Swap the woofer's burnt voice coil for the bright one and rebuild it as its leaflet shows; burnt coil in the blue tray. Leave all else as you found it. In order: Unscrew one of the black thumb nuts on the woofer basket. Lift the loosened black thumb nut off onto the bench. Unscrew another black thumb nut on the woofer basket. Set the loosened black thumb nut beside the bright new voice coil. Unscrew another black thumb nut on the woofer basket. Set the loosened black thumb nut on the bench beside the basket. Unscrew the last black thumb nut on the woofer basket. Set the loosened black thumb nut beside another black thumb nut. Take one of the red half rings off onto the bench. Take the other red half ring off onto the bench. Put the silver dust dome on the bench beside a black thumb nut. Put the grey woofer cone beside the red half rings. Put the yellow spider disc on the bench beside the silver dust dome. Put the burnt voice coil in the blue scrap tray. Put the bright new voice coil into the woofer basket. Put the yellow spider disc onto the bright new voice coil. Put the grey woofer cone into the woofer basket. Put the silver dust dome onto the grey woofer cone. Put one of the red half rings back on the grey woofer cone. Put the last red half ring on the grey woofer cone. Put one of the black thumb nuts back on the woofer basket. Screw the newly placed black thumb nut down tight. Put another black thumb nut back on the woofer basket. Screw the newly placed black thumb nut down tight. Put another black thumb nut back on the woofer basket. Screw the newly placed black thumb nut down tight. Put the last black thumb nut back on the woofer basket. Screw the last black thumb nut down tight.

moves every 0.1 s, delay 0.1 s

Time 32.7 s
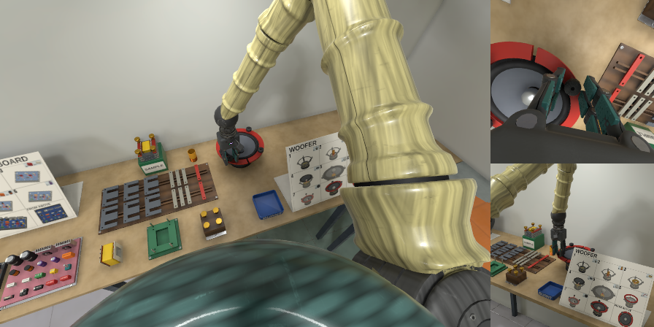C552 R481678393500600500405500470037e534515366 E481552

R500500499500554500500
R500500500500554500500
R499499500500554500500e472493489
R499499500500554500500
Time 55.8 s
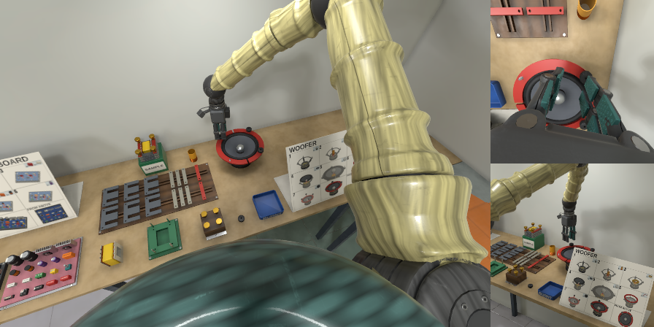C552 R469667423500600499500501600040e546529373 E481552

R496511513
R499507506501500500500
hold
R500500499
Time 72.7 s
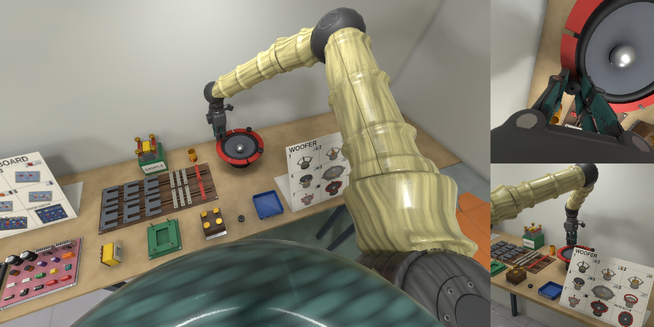C552 R467677428500600500548500413023e552550379 E481552

R500501500500476499500
hold
hold
hold
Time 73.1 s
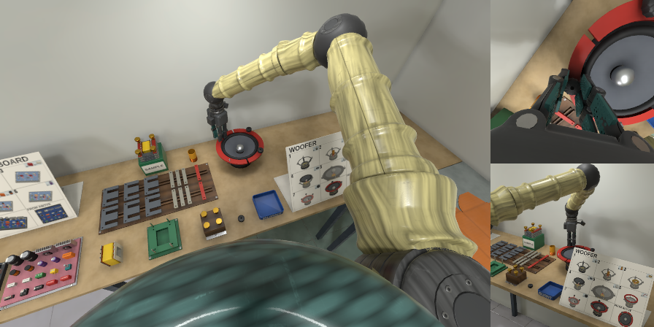C552 R467677429500600500572500431023e554553379 E481552

R500501500500520500514
R500501500500541500500
R500500499500549500500e489490499
R499499499500551500500
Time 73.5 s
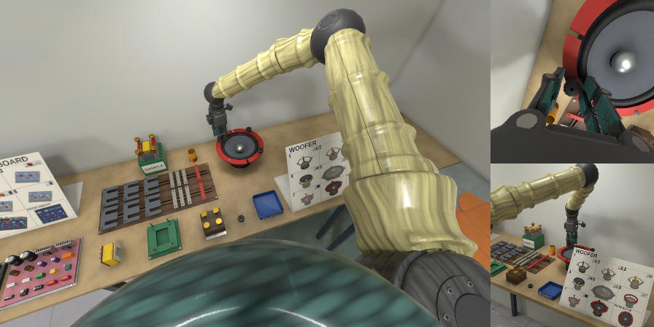C552 R467678428500600500540500408037e552550379 E481552

R499499500500552500500e487489498
R499499500500552500500
R499499499500553500500
R500499500500554500500e485486496
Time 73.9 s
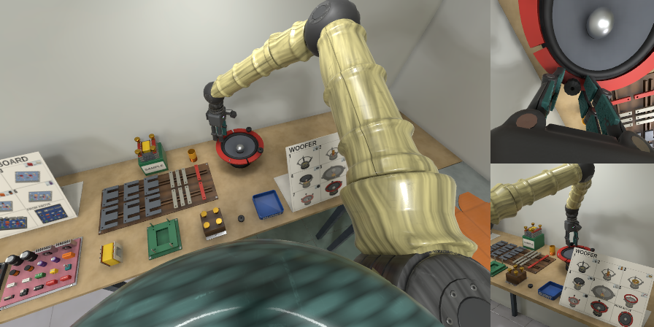C552 R467678428500600500453500412037e545543377 E481552

R499500499500555500500
R500499500500554501500
R499499500500554501500e481486495
R499499499500554500500
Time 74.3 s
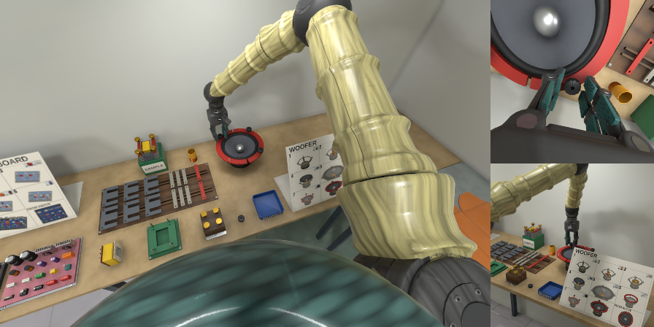C552 R467678429499600500406499466037e539538376 E481552

R500499499500555500500e477487494
R500500499500555500500
R499500500500554500500
R499499500500554500500e474489491
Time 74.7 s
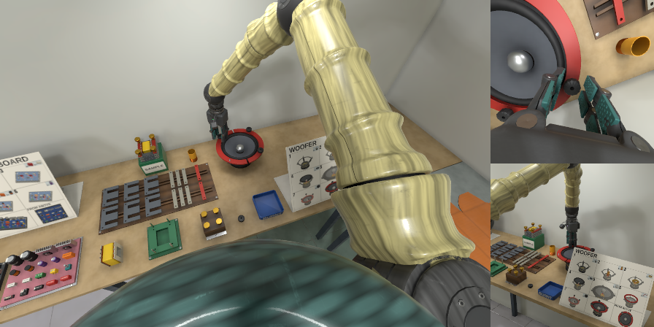C552 R467678428500600500417500556037e525531372 E481552

R500499500500554500500
R500499500500554500500
R500499499500549500500
R499500499500541500482e480495492
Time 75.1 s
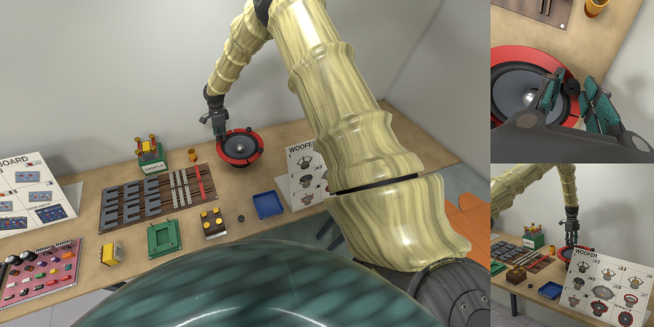C552 R467678429500600500474500597037e516528368 E481552

R499500500500511500500
R500500500500475500500
R501500500500454500500
R501500500500447500500e530509511
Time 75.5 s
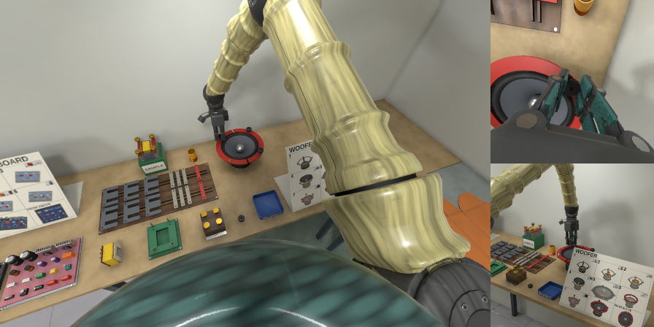C552 R467678428500600500472500596024e514527367 E481552

R500500500500445500494
R500500500500445500500e530512511
R500500500500446500500
R500500500500446500500e528516510
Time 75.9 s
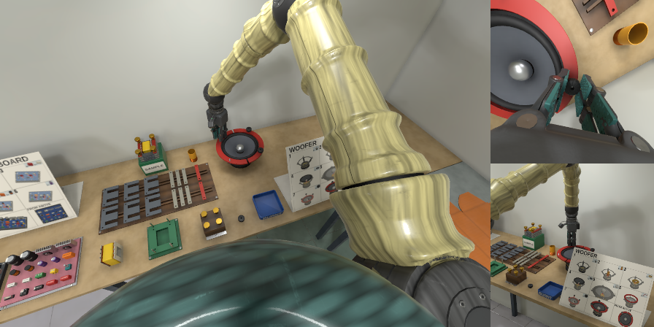C552 R467678428500600500410500544023e526532372 E481552

R500500500500446500500
R500500500500445500500
R500500500500445499500e522516506
R500500500500446499500
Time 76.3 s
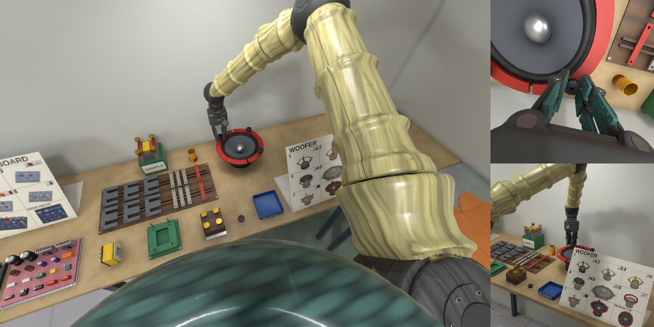C552 R467677428500600500412500453023e540539376 E481552

R500500500500446500500
R500500500500446500500e517516505
R500500500500446500500
R500500500500447500500e513515504
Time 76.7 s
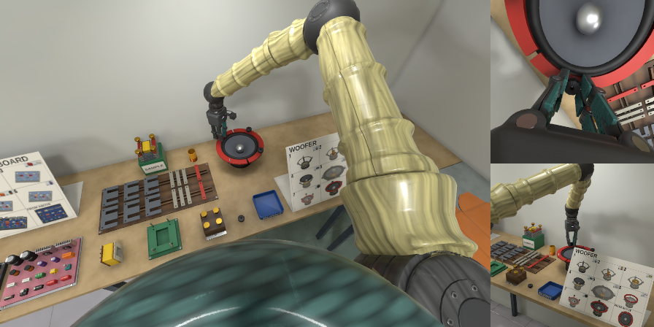C552 R467677428500600500465500406023e546544378 E481552

R500500500500448499500
R500500500500448500500e512515503
R500500500500451500500
R500500500500456500514
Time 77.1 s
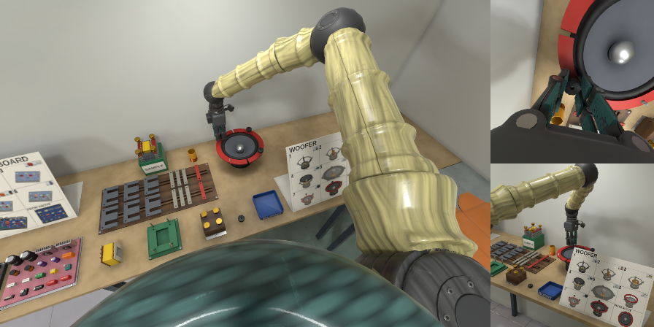C552 R467677428500600500542500409023e552550379 E481552

R500500500500482500500e503505501
R500500500500519500500
R499501499500542500500e491492499
R499500499500550500500
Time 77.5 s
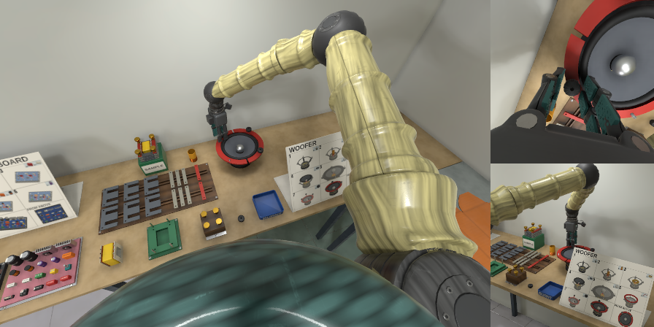C552 R467678429500600500538500408037e552550379 E481552

R499499499500552500500e489488498
R500498500500552500500
R500500500500552500500e487488497
R499500500500554500500
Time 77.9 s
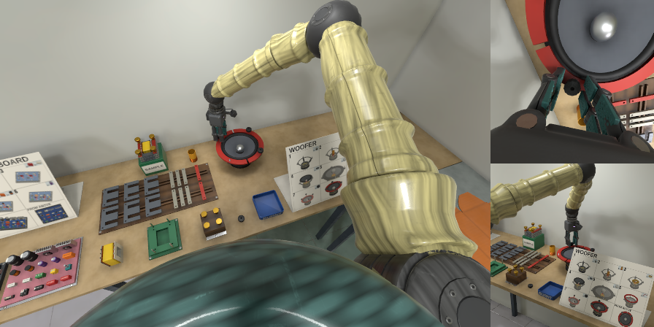C552 R467678428500600500470500405037e548546378 E481552

R499499499500555500500e484486496
R499499499500554500500
R500499500500554500500
R500500500500555500500e480485494
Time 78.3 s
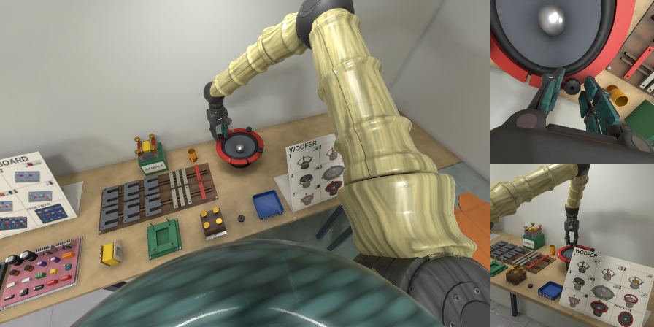C552 R467677428500600500409500458037e541540376 E481552

R499499500500555500500
R500499499500554500500e477486493
R500499499500554500500
R499499500500554500500e476487491
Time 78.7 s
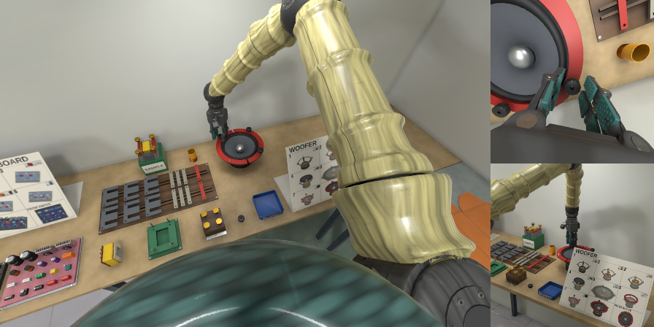C552 R467678428500600500408500539037e531534373 E481552

R499500500500554500500
R500500500500554500500
R500499500500552500500e474491490
R499499499500546500500
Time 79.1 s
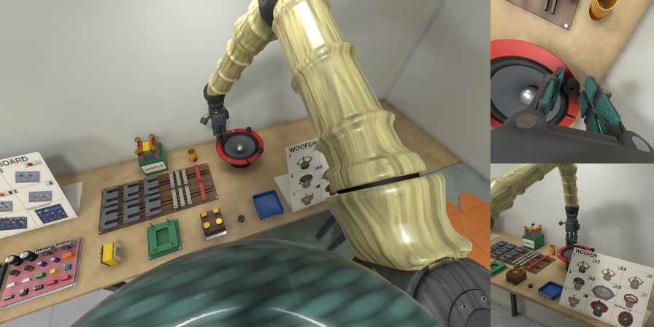C552 R467677429500600500467500594037e519529369 E481552

R500500499500525500482
R500500500500489500500
R501500500500461499500e523505508
R501500500500449499500
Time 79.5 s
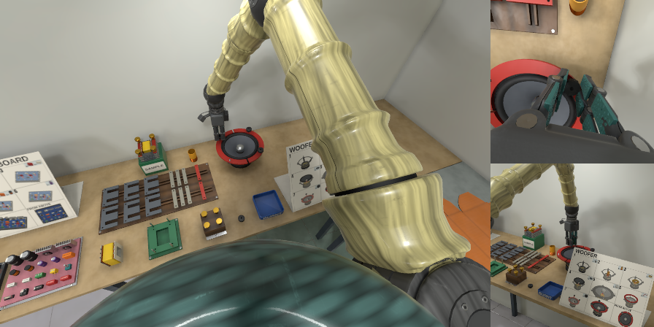C552 R467677428500600500470500596025e517528369 E481552

R501500500500445500500
R501500500500445500492e530511510
R501500501500445500500
R501500501500445500500
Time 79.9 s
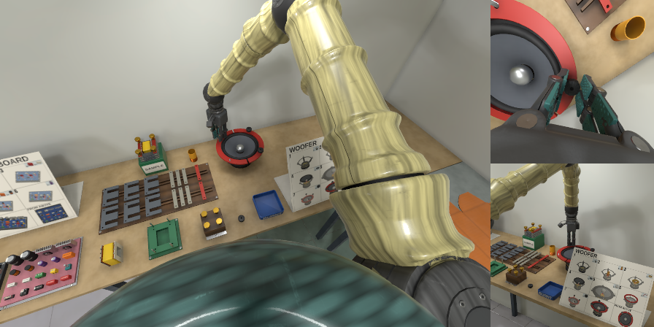C552 R467677428500600500414500552025e526531372 E481552

R500500501500445500500e527515508
R500500501500445500500
R500500501500445500500
R500500501500445500500e523517506
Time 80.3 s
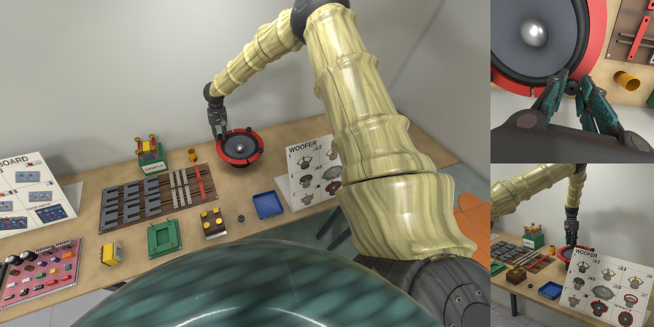C552 R467677428500600500404500471025e537537375 E481552

R500500501500445500500
R500500501500445500500
R500500501500446500500e517516504
R500500501500447500500
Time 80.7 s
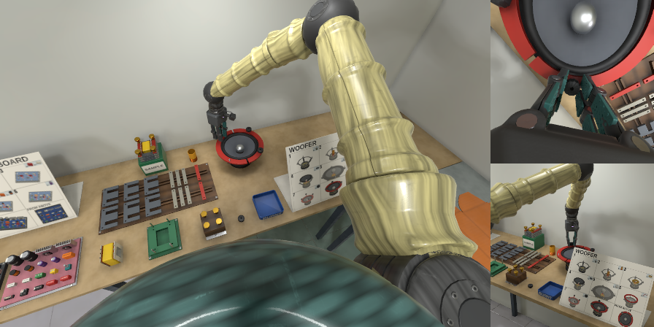C552 R467677428500600500457500410025e545544377 E481552

R500500501500447500500
R499500501500447500500e513514502
R499500500500450500500
R499500500500454501500
